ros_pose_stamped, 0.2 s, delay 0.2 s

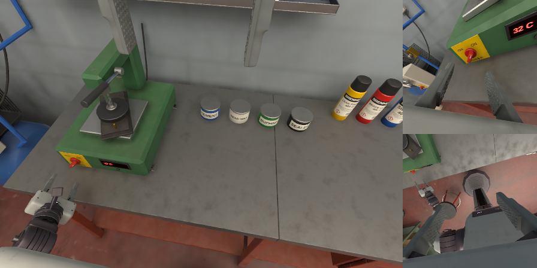R 303 62 1507, 0 0 -100, 0 -100 0, 104. L 361 518 947, 86 37 -36, 1 -71 -71, 60. Camera 126 17 1605, 61 11 -78, 18 -98 0
right_pose: {position: {x: 0.3028, y: 0.0616, z: 1.5067}, orientation: {x: 1.000, y: 0.000, z: -0.001, w: 0.001}}
right_gripper: {position: 0.1040}
left_pose: {position: {x: 0.3609, y: 0.5179, z: 0.9465}, orientation: {x: -0.804, y: 0.186, z: -0.456, w: 0.334}}
left_gripper: {position: 0.0601}

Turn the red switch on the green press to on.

finished: true
